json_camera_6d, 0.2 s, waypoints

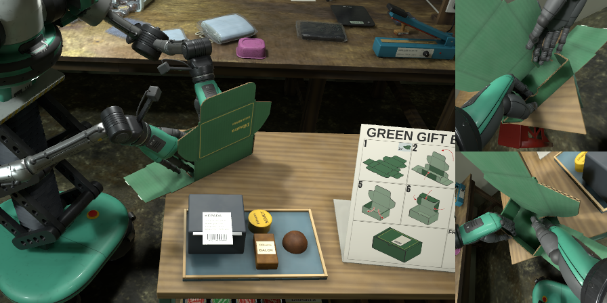R -147 -43 1200, 0 -21 98, 77 63 13, 28, tips 56 104 74, 25 143 96, 4 150 106, -18 145 97, -39 121 88. L -61 -57 1286, -8 74 67, -46 -62 63, 0, tips 16 -40 123, 19 -53 125, 5 -51 124, -12 -48 121, -28 -49 109. Base. Camera 1639, 6 -77 -64
{"right": {"position": [-0.147, -0.043, 1.200], "rotation": [0.641, -0.750, -0.164, 0.767, 0.627, 0.132], "gripper": 0.028, "thumb": [0.056, 0.104, 0.074], "index": [0.025, 0.143, 0.096], "middle": [0.004, 0.150, 0.106], "ring": [-0.018, 0.145, 0.097], "little": [-0.039, 0.121, 0.088]}, "left": {"position": [-0.061, -0.057, 1.286], "rotation": [-0.882, 0.262, -0.392, -0.465, -0.622, 0.630], "gripper": 0.000, "thumb": [0.016, -0.040, 0.123], "index": [0.019, -0.053, 0.125], "middle": [0.005, -0.051, 0.124], "ring": [-0.012, -0.048, 0.121], "little": [-0.028, -0.049, 0.109]}, "base": [0.000, 0.000, 0.000]}

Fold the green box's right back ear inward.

{"right": {"position": [-0.136, -0.040, 1.198], "rotation": [0.637, -0.755, -0.155, 0.771, 0.622, 0.139], "gripper": 0.027, "thumb": [0.055, 0.103, 0.075], "index": [0.026, 0.144, 0.096], "middle": [0.004, 0.151, 0.104], "ring": [-0.018, 0.145, 0.097], "little": [-0.040, 0.123, 0.085]}, "left": {"position": [-0.061, -0.048, 1.296], "rotation": [-0.881, 0.260, -0.396, -0.465, -0.631, 0.621], "gripper": 0.000, "thumb": [0.019, -0.072, 0.107], "index": [0.020, -0.034, 0.117], "middle": [0.005, -0.045, 0.121], "ring": [-0.012, -0.045, 0.119], "little": [-0.028, -0.049, 0.109]}, "base": [0.000, 0.000, 0.000]}
